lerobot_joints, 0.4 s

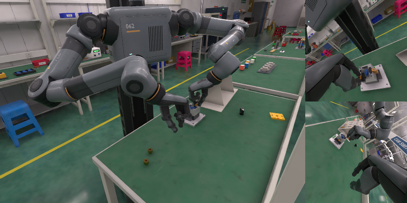R joints 22 47 -34 127 72 -66 -49, 467 -48 837, 29 13 -95, -19 98 8, 6, tips 17 31 124, 25 62 125, 6 44 75, -13 40 66. L joints 33 77 -52 136 107 -74 -81, 304 163 792, -2 0 -100, 74 67 -1, 0, tips 16 -35 124, 24 -56 125, 6 -45 64, -13 -42 57. Torso joints 582. Base. Camera 845 -308 1163, -81 37 -46, 43 90 -5
{"right_j1.pos": 22.5, "right_j2.pos": 47.2, "right_j3.pos": -33.6, "right_j4.pos": 127.2, "right_j5.pos": 71.8, "right_j6.pos": -66.2, "right_j7.pos": -48.7, "right_grip.pos": 6, "right_thumb_x.pos": 17.2, "right_thumb_y.pos": 30.6, "right_thumb_z.pos": 123.9, "right_index_x.pos": 24.9, "right_index_y.pos": 62.2, "right_index_z.pos": 125.3, "right_middle_x.pos": 5.6, "right_middle_y.pos": 43.6, "right_middle_z.pos": 74.7, "right_ring_x.pos": -13.1, "right_ring_y.pos": 40.2, "right_ring_z.pos": 66.2, "left_j1.pos": 33.2, "left_j2.pos": 77.4, "left_j3.pos": -51.9, "left_j4.pos": 136.2, "left_j5.pos": 107.3, "left_j6.pos": -74.2, "left_j7.pos": -80.7, "left_grip.pos": 0, "left_thumb_x.pos": 15.9, "left_thumb_y.pos": -34.9, "left_thumb_z.pos": 123.5, "left_index_x.pos": 24.3, "left_index_y.pos": -56.2, "left_index_z.pos": 124.8, "left_middle_x.pos": 5.6, "left_middle_y.pos": -45.0, "left_middle_z.pos": 63.8, "left_ring_x.pos": -13.5, "left_ring_y.pos": -41.9, "left_ring_z.pos": 57.1, "t1.pos": 582.1, "forward.pos": 0.0, "left.pos": 0.0, "turn_left.pos": 0.0}

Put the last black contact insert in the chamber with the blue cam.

{"right_j1.pos": 22.4, "right_j2.pos": 47.1, "right_j3.pos": -33.7, "right_j4.pos": 127.2, "right_j5.pos": 71.7, "right_j6.pos": -66.1, "right_j7.pos": -48.9, "right_grip.pos": 6, "right_thumb_x.pos": 17.1, "right_thumb_y.pos": 30.6, "right_thumb_z.pos": 123.9, "right_index_x.pos": 24.7, "right_index_y.pos": 62.2, "right_index_z.pos": 125.3, "right_middle_x.pos": 5.6, "right_middle_y.pos": 43.6, "right_middle_z.pos": 74.2, "right_ring_x.pos": -13.2, "right_ring_y.pos": 40.2, "right_ring_z.pos": 66.3, "left_j1.pos": 30.7, "left_j2.pos": 74.8, "left_j3.pos": -54.2, "left_j4.pos": 139.3, "left_j5.pos": 100.6, "left_j6.pos": -69.2, "left_j7.pos": -73.3, "left_grip.pos": 0, "left_thumb_x.pos": 17.5, "left_thumb_y.pos": -42.1, "left_thumb_z.pos": 121.5, "left_index_x.pos": 23.4, "left_index_y.pos": -48.7, "left_index_z.pos": 122.0, "left_middle_x.pos": 5.6, "left_middle_y.pos": -45.1, "left_middle_z.pos": 63.8, "left_ring_x.pos": -13.3, "left_ring_y.pos": -41.9, "left_ring_z.pos": 57.0, "t1.pos": 583.2, "forward.pos": -0.1, "left.pos": 0.0, "turn_left.pos": 0.0}
